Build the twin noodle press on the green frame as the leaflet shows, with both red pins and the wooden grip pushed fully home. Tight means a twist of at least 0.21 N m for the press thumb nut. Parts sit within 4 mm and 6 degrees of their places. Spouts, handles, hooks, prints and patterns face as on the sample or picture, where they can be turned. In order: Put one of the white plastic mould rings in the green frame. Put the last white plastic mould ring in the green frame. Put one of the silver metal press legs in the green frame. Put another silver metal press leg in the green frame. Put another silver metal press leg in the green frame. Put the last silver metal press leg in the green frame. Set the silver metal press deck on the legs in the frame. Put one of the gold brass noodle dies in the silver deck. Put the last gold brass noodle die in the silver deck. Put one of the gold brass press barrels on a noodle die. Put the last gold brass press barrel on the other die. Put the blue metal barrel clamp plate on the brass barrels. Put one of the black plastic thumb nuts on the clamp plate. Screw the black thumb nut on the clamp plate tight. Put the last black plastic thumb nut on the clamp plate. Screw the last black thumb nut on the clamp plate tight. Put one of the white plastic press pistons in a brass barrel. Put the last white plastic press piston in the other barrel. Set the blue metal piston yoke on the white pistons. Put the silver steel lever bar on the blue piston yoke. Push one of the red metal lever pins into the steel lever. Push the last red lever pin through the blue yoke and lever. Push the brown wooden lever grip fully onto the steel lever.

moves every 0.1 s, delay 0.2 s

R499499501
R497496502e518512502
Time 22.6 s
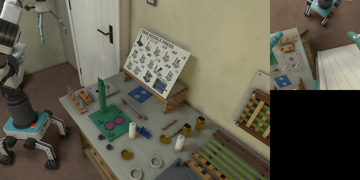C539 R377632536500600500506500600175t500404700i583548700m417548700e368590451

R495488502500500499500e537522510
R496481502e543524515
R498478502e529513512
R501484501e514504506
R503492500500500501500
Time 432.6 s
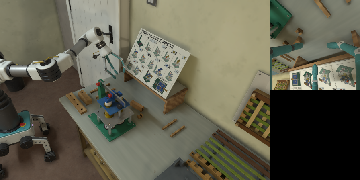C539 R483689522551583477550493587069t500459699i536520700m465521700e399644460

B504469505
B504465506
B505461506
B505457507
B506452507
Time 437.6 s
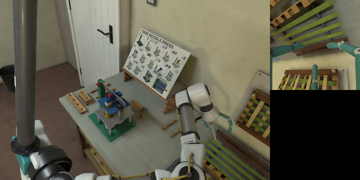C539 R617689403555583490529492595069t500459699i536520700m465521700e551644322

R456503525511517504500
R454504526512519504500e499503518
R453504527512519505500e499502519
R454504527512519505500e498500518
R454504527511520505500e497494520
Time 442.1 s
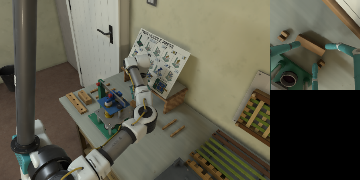C539 R519711481500600500579500438068t500450700i531518700m469518700e520649389

Rt500491500
Rt500491500
Rt500491499
Rt500491499
Rt500493499
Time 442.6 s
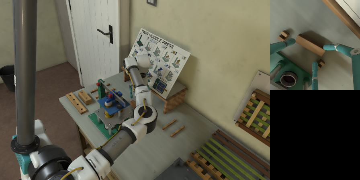C539 R519711481500600500579500438072t500435700i527516700m473516700e520649389

Rt500495500
Rt500497500
Rt500497500
hold
R498502499
R498509500
R498515500501500499500
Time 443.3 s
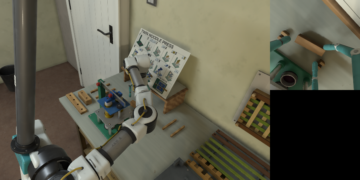C539 R519711481500600500579500438079t500424699i527516700m473516700e520649389

R498519500
R498518500e501509500
R498517500500500500500
R498515500
R498514500
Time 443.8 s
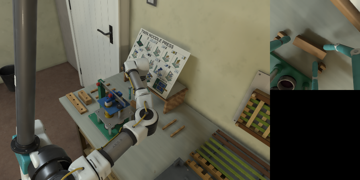C539 R519718481500600501579500438080t500424699i527516700m473516700e521653388

R499511500
R499506500
hold
hold
hold
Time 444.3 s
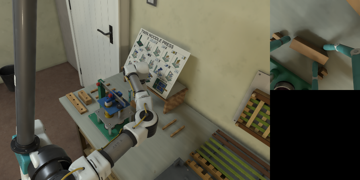C539 R519723481500600500578500438080t500424699i527516700m473516700e521655388

Rt500509500i490494500m510494500
Ri493496502m507496502
Ri493496501m507496501
Ri491495500m509495500
Ri490494499m510494499
Ri490494499m510494499
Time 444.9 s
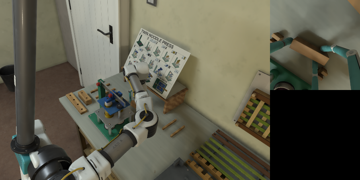C539 R519723481500600500578500438062t500432699i520511701m481511701e521655388

Rt500501501i488495498m512494498
Rt500503501m512496498
Rt500505501
Rt500506501i488497497m512497497
Rt500507500
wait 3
R499491500500499500500
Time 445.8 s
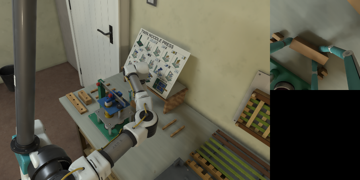C539 R518723481500600500578500438056t500433700i516508702m484508703e521655388

R499482499500496500500
R499473499500490500500
R498468497500484500500
R499467496500480500500
R499468494500478500500e500483498
R500469492500477500500
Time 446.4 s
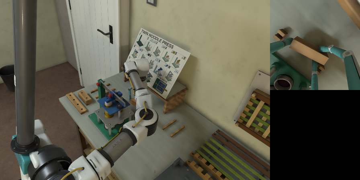C539 R519715481500600500586500448056t500433699i517508703m484508703e521651388

R501470490500476499500
R501471488500476500500
R502472486500477500500
R502473485500477500500
R502474484499477500500
